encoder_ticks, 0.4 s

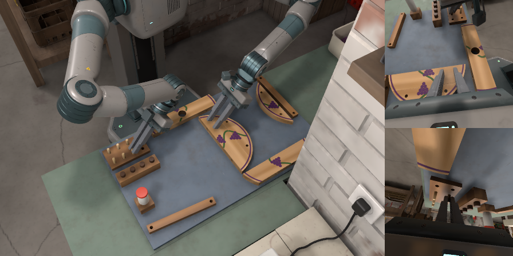R joints 97 41 -126 132 -105 109 3, 423 -385 830, 0 -71 -70, 100 0 0, 8. L joints 84 23 -99 106 -86 46 -21, 520 -99 830, -9 -58 -81, -99 16 0, 30. Torso joints 631. Base. Camera 1108 -698 1966, -44 37 -81, 65 76 -1
3157,2515,614,3555,850,3284,2087,8,3007,2307,919,3250,1065,2574,1814,30,631,0,0,2048

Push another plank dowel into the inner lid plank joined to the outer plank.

3218,2524,622,3575,902,3284,2067,0,2991,2294,903,3236,1055,2574,1812,30,630,0,0,2048
